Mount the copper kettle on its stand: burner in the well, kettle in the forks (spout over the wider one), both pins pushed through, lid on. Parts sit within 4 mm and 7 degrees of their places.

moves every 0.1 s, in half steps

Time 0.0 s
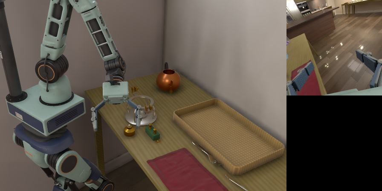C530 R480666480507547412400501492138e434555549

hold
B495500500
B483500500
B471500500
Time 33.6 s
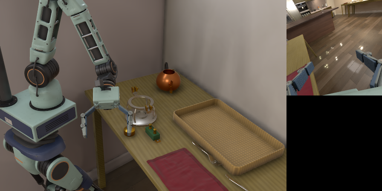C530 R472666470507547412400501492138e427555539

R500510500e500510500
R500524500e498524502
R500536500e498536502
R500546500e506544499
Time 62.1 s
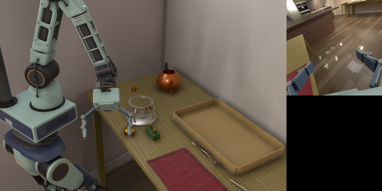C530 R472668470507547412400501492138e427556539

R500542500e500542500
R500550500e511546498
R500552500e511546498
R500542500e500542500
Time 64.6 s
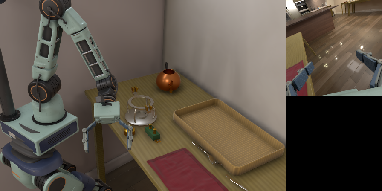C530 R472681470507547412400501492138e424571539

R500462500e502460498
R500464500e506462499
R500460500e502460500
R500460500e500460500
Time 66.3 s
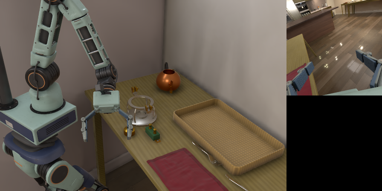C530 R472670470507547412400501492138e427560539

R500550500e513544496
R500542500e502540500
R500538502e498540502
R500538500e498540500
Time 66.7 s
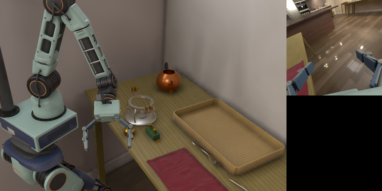C530 R472681470507547412400501492138e429569538

R500542500e500540500
R500540500e498540500
R500540500e498540500
R500538500e498540502
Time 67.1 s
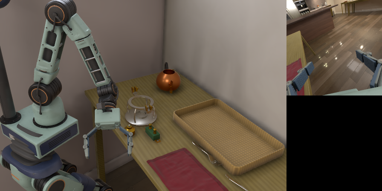C530 R472689470507547412400501492138e429578538

R500534500e491538502
R500522500e483530503
hold
hold
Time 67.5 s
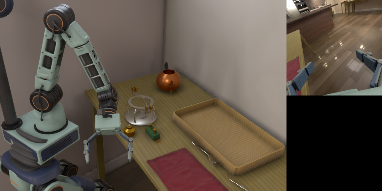C530 R472695470507547412400501492138e426585539

hold
hold
hold
R500500500
R500492500e500492500
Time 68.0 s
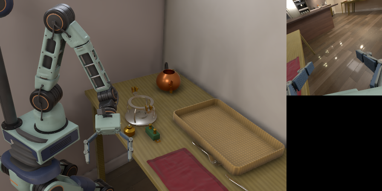C530 R472695470507547412400501492138e427584539

R500478500e500478500
R500464500e500464500
R500454500e494456501
R500450500e489456504
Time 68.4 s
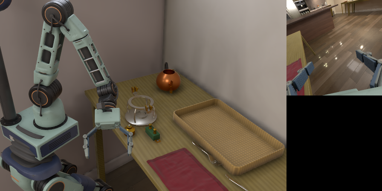C530 R472687470507547412400501492138e426577539

R500454500e493458503
R500460500e500460500
R500464500e504462499
R500462500e500460500
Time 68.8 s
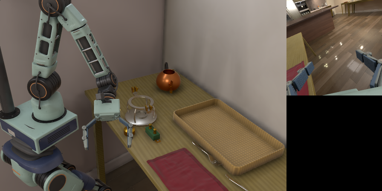C530 R472678470507547412400501492138e425568539

R500462500e502460500
R500460500e500460500
R500462500e502460498
R498464500e507462497
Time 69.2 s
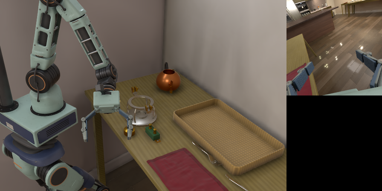C530 R472670470507547412400501492138e425559539

R500474500e517464495
R500486500e513478496
hold
hold
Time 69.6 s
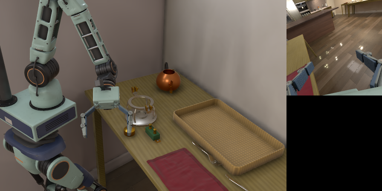C530 R472666470507547412400501492138e427554538

hold
hold
R504502513502498500460
R508506530506496501460
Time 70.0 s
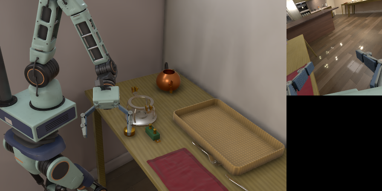C530 R472666471508548412400501492138e426554539

R516512554512492502460
R524520576516488501500
R528526589518484503500
R531530595522484504500
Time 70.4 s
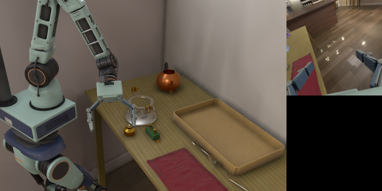C530 R477670487514557419401500483136e424554542

R531532595522484504460
R530532597522484504460
R526534597521484506460
R524534596521484508460
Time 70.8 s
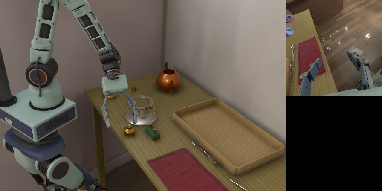C530 R482676506520567429404500473092e424554545

R520536597521484508463
R516538597521484506500
R512540596521484506500
R508542597521484508500
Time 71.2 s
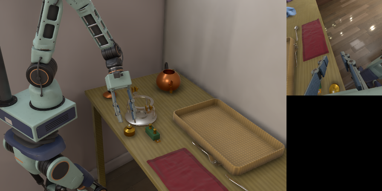C530 R486685529524579444408500460048e428555548

R504544596519484510500
R500548594519484510500e538514505
R495552589520484510500
R493554580520484510500
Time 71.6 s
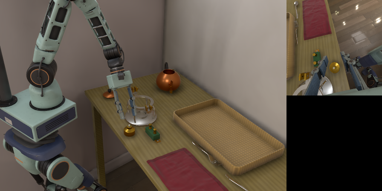C530 R486696550524588458414499449048e436558551

R495550560519484510500
R494546540514486511500
R497534518511490508500
R499524506509492504500
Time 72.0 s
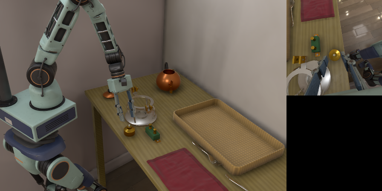C530 R485706560521593470419499441048e444562552

R500512500
hold
hold
hold
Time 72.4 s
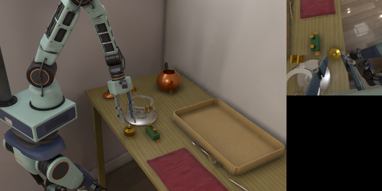C530 R485707560521594473420500439048e444562551

R502508498
R505518495500500502500
R505526495
R505528495498500500500
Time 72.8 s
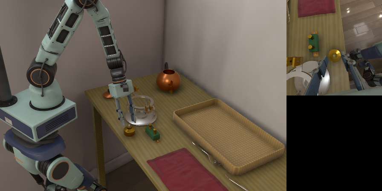C530 R486712559520594472420499440048e448564552

R503526496
R502520498
R502512498
R500508498500500500460
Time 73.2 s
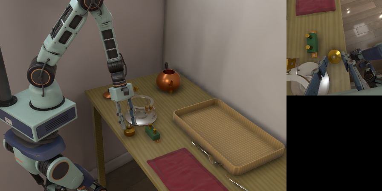C530 R486716559520594472421499439048e452567554

R500504498500500500460
R500502500500500500460
R500502500500500500463
hold
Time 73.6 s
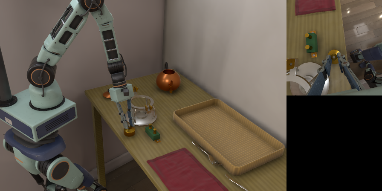C530 R486716558520594472420499439022e453568554

hold
R500490500
R500474500
R500448502500498500500
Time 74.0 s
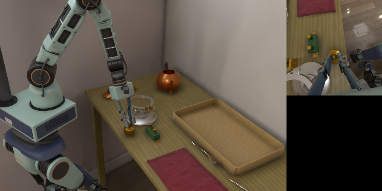C530 R486712558520594472421499439022e450566553

R497428507500492500500
R494414521500486500500
R493410535500482500500
R496418554498478500500
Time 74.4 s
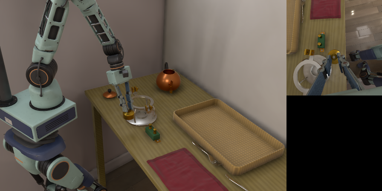C530 R485693564524594475428499431022e432556549

R501432567498476500500
R515448580500474502500
R530466587502476502500e520506504
R545488582500476500500
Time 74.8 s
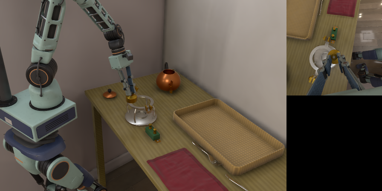C530 R488684580527594478441498419022e427555550

R556506572500476500500
R549522552502476498500
R535530529502478498500
R520528514502484498500
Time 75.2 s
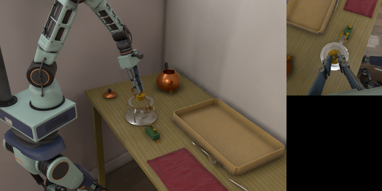C530 R498688592530594484457498410022e440560553

R509522506500490500500
R502512500
hold
hold
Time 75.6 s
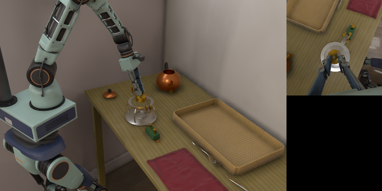C530 R499691593530594485460498408022e442561554

hold
R500510500
R500524500
R502548500
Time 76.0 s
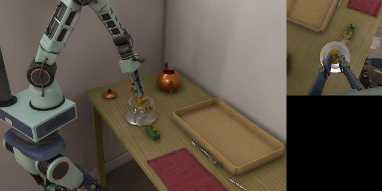C530 R499694593531594485460498408022e444562554

R502564500
R500568500
R498562502e539530520
R498546502502498498500
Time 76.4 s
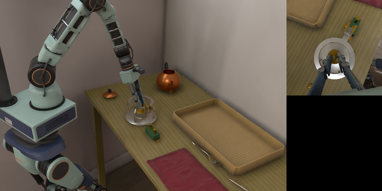C530 R499709593531594485460498408022e453569560

R498532500
R498520500500500500500
R500514500
R502510500
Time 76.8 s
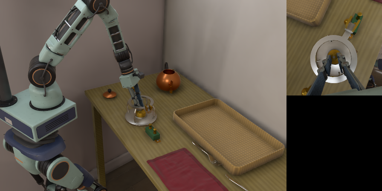C530 R499713593531594485460499408022e456572562

R500506500500500500510
R500502500500500500508
R500502500
hold
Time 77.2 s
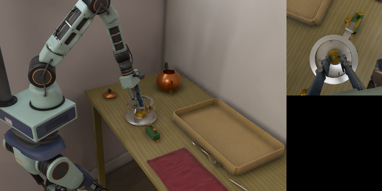C530 R499714593531594485460499408030e457573563

hold
hold
R500488500
R500472500
R500448498
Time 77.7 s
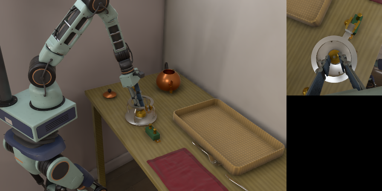C530 R499711593531594485460499408030e455571561

R500428500
R502420509
R506426523500498498500
R515438552498492498500
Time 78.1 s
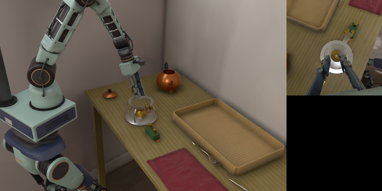C530 R500695595532594486461499408030e445563556

R523448580499488496500
R529464595499486494500e521516526
R530474599499486494540e530524532
R530482601500486492540e531530541
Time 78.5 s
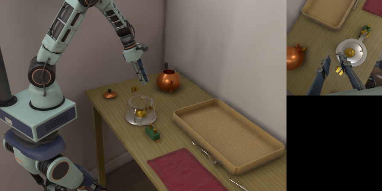C530 R504686612536593488469500405030e449566561

R529488605502484492540e530532546
R531492604502484492540
R533496602502484492540
R531500602502484492540
